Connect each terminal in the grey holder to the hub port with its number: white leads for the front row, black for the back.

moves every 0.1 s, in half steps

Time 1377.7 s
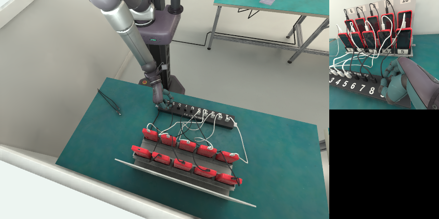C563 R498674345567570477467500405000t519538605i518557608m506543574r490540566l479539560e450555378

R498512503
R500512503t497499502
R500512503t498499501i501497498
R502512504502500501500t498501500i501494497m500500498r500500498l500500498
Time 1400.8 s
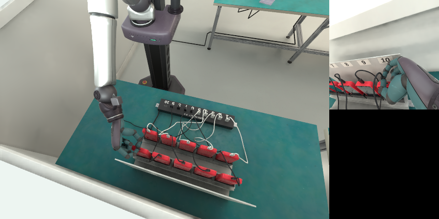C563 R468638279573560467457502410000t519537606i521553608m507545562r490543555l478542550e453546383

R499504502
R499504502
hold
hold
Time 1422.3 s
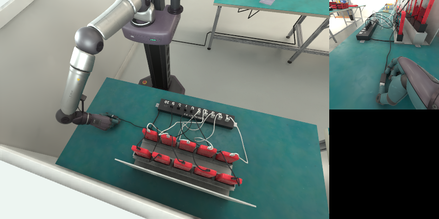C563 R419689336530581550587499451021t516521606i517570607m506544574r490540566l479539559e420595375

Rm500500497
Rm500500497r500500497
Rm500500497r500500497l500500498
R501504506503502500500m500500497r500500497l500500498
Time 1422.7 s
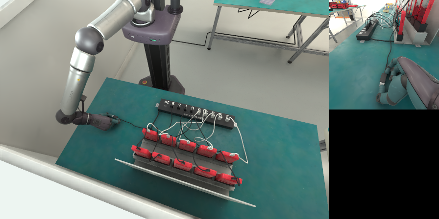C563 R419689336529581551587499451020t517522607i517570607m506544570r490540563l479539556e420595375

Rm500500497r500500497l500501498
hold
Rm500500497r500500497l500501498
R502502504
R500496503t500507498m500500497r500501498l500501498
R502486501
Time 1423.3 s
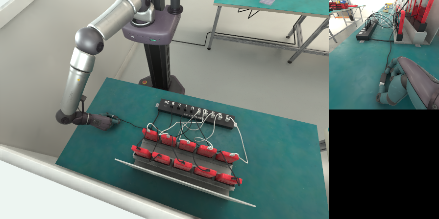C563 R419689336530581551587500450020t517522607i517570607m506544565r490540558l479541553e420595375

R505476504496502502500
R510466507489506504500i501493498m500501499r499501499l500501499
R515466513479510512500t500504498i501495499e510396510
R519468519467516518500i501496499m500501501r500502499l500499500
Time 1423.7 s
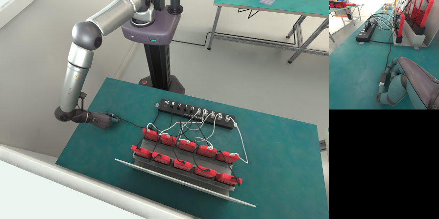C563 R420685336529583547586499448020t517522607i517570607m506545563r490541557l478542551e422587375

R522472521461520523500m500500502r500501500l500499501
R524476525457520525500r500501501
R527480527457520528500i500495499
R529482529459520529500m500500501r500500501l501500501
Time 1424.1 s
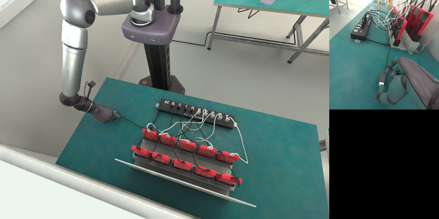C563 R423682338522594526580497440020t517522607i517570608m506545565r490542558l478541552e424567380

R531484528457520531500
R532486531459518532500
R535488530458518534500
R535490533458516534500
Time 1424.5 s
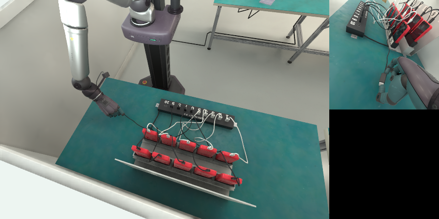C563 R427680341508600502574496433020t517522607i517570608m506545566r490542558l479541553e425552388

R535492533460516535500
R537496534461512536500
R538498536461510536500
R538500536463510537500
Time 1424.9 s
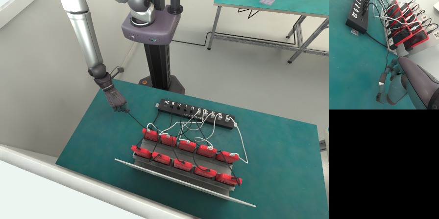C563 R432679344490598481570493429020t517522607i517570608m506545566r490542558l479541553e421545396

R537502534462510539500
R532504531460508540500
R529506529459508542500i501495498
R526508529459506542500t500505498i501494498m500500499r500500499l500500499
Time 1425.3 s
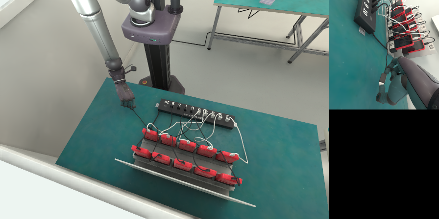C563 R438679348472588463568491427019t517522607i517569608m506545566r490542558l479541553e429547390

R526508529459506542500t500506498i501493498m500500498
R526510529459504542500r500501498
R527514527459502542500t500507497i501492497l500501499
R525518526460502540500t500508497m500500499
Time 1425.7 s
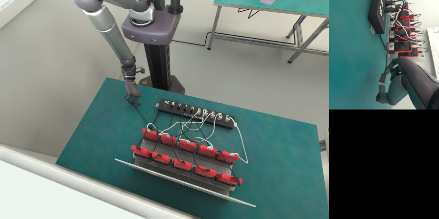C563 R441680351454571447568490428019t517522607i517569608m506545564r490543557l478541552e437558379

R523524522465500534500
R520526520471500526500i501492497
R513522512480500517500t501508497
R508514509t501507498i501493498
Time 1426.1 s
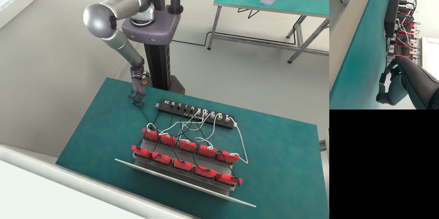C563 R444683354444554437570490429019t517522607i517569608m506545563r490543556l478542551e441575371

Rt501504498i501495499
Rt500504498i501496499m500500501l500499501
Rm500500502r500499501
Rl501499501
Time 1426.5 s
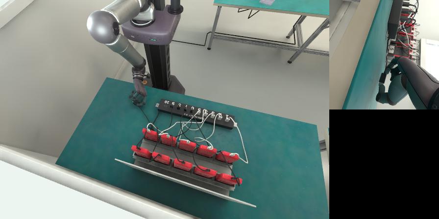C563 R445684354443551436570490429019t517522607i517569608m506545564r490543557l478541552e442579370

R499500502503500500500m500500502r500499502
R500504503514502501500
R503506502524504501500
R505506504524504501500
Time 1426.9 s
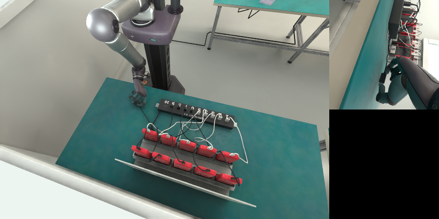C563 R445685354442554439570493428019t517522607i517569608m506545566r490542558l479541552e443576370

Rl500500501
Rt500502499i500498499m500499502r500500502
Rt499498500i499503500m500499505l500499502
Rt498495500i499507500m500499508r500499506l500498505
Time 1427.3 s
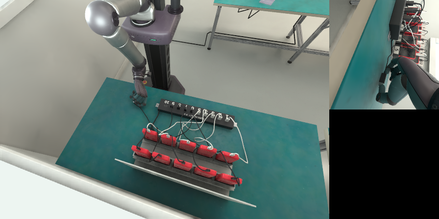C563 R445685355442558444569499427020t517522607i517570608m506544568r490542560l479541554e444572371

Rt498495500i499507500m500500506l500499504
Rt500497500r500499504l500500503
Ri500501500l500500502
Rt501500499r500500501
hold
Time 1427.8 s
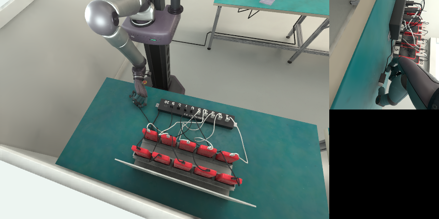C563 R445685355442558444569499427027t516518606i516576608m506544574r490541566l478539559e444572371

hold
R499476502504506488500
R498456503509512477500t500505500i500494500
R497450500509526474500t500506501i500498500
R500460500508536479500t500503500i500497499m500500499r500500499
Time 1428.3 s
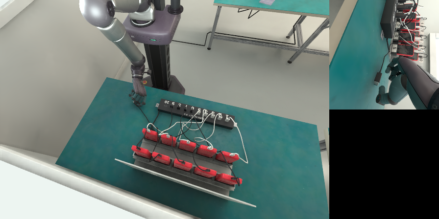C563 R445681355444565449565496424022t516521607i516573608m506544574r490541566l478539559e441564375

R501476498507546483500t501507500i501495500m500500501r500499500
R504484498507550488500
R504486498504552488500i501495501m500500501r500500501
R504488498504552488500t501500500i500496500
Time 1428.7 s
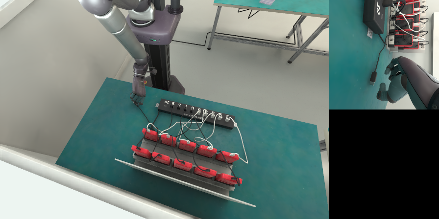C563 R445678355438571465544494410013t517528607i517568608m506544575r490540566l478539559e443558377

R501488498503552490500t500499500
R501490498503552490500t500501500
R501490498500554490500t500500499i501497499m500500499r500500499l501500500
R501492498500554490500t500501500i500499500r499500500
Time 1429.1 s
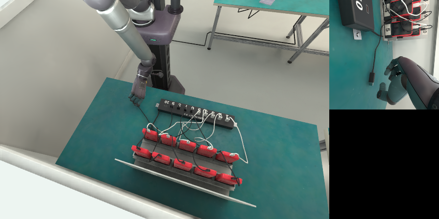C563 R445677355436575484517494402011t517528606i518565608m506544574r490540566l478539559e446555379

R501494498500554490500t500501500e502496501
R501496498500554490500m500500501
R500498500499554492500
R498500499498554493500
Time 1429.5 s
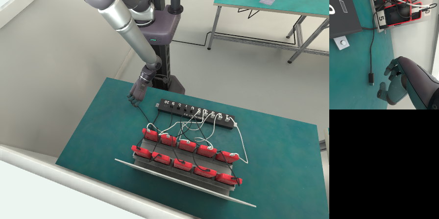C563 R446677355437578502489493401010t517529606i517565608m506543574r490540566l479539559e446554379

R498502499498554493500
R498502499498554493500
R497504500496554495500
R498506499496554495500
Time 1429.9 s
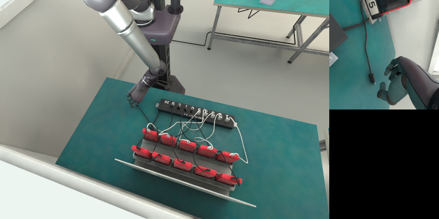C563 R446677355443580518461492408010t517529606i517565608m506543575r490540566l479539559e446556378

R497506500495554496500
R498508499495554496500e487528488
R496510499495552496500e487530488
R496510499497550498500
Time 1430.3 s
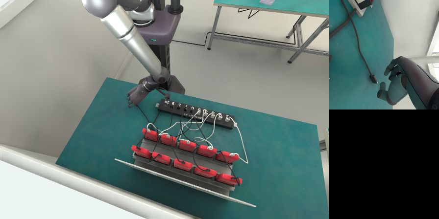C563 R446678355451582530437491423010t517529606i517565608m506543575r490540566l479539559e445560376

R497508500498536499500
R499504502498522499500
hold
R499500502
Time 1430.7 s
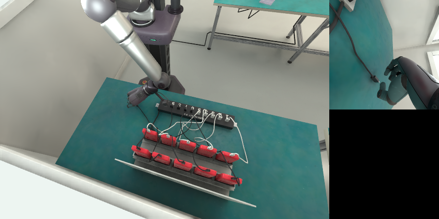C563 R446680355457582537426491434010t517529606i517565608m506543575r490540566l479539559e444563375

hold
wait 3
R496498502
hold
hold
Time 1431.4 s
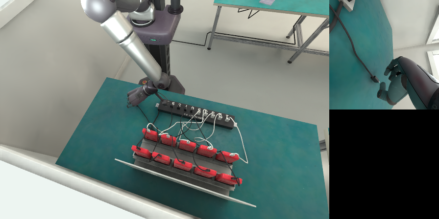C563 R446680355457583537425491434010t517529606i517565608m506543575r490540566l479539559e444563375

hold
hold
R499524502497498498500
R502546501496494495500
R500558503496494495500
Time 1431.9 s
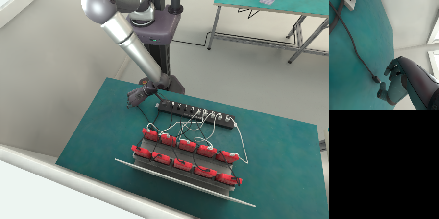C563 R446682355458583536426491434010t517529606i517565608m506543575r490540566l479539559e444564374

R502552501
R500536503497498498500
hold
hold
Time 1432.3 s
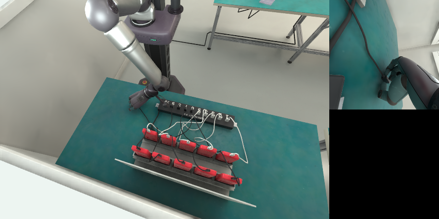C563 R446688355459584534427492432009t516530605i517565608m506543575r490540566l479539559e445569372

R496506502t502504501i501495500
hold
hold
Ri501494500
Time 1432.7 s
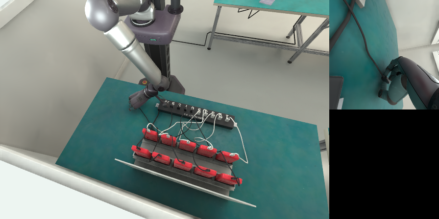C563 R446688355459585534427491432007t515531606i518563608m506543575r490540566l479539559e445569372

hold
Rt502503500i501494499
Rt502498500i501494499
hold
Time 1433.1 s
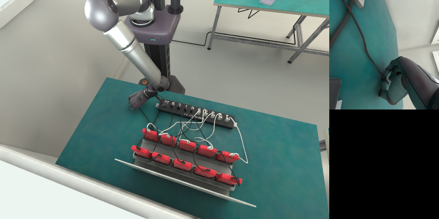C563 R445688354459585533427491433006t516531606i518561608m506543575r490540566l479539559e445569372

hold
Rt502501500i500498499
Rt502503500i501496498m500500497r500500498l500500499
Rt502503500r500500497l500500497
Rt502502500m500500497
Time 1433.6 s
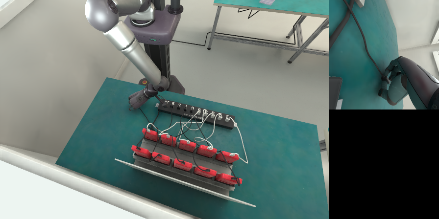C563 R446689355459585534427491433003t516533605i519559607m506543572r490540564l479539558e445569372

Rt502502500m500500497r500500497l501501497
Ri500497500m500500497r500500497
hold
Rt502501501i500497500m500500497r500501497l500500498
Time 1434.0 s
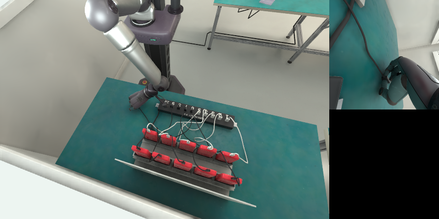C563 R446689355459585534427491432001t516535604i519558606m506544569r490540561l479540555e445569372

hold
Ri501497500m500500497r500501498l500501498
R499504504
R499494504t502502500m500501498r500501498
